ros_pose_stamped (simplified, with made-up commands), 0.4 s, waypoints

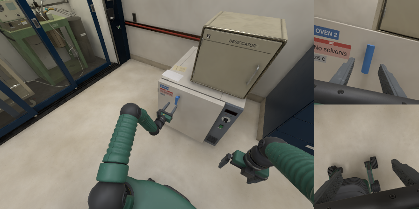R 414 -174 671, 0 0 -100, 0 -100 0, 110. L 721 288 560, 100 -1 0, -1 -100 0, 55. Base. Head 32 48. Camera 100 42 1303, 57 35 -74, 53 -85 0
right_pose: {position: {x: 0.4145, y: -0.1744, z: 0.6706}, orientation: {x: 1.000, y: 0.000, z: -0.001, w: 0.001}}
right_gripper: {position: 0.1100}
left_pose: {position: {x: 0.7206, y: 0.2877, z: 0.5602}, orientation: {x: 0.706, y: -0.006, z: 0.708, w: 0.004}}
left_gripper: {position: 0.0546}
base: {forward: 0.0000, left: 0.0000, turn_left: 0.000}
head: {pan: 0.554, tilt: 0.838}

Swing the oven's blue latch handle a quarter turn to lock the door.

right_pose: {position: {x: 0.4144, y: -0.1744, z: 0.6713}, orientation: {x: 1.000, y: 0.000, z: 0.000, w: 0.000}}
left_pose: {position: {x: 0.7586, y: 0.2836, z: 0.5601}, orientation: {x: 0.708, y: -0.005, z: 0.707, w: 0.005}}
left_gripper: {position: 0.0429}
base: {forward: -0.0009, left: 0.0000, turn_left: 0.000}
head: {pan: 0.552, tilt: 0.838}
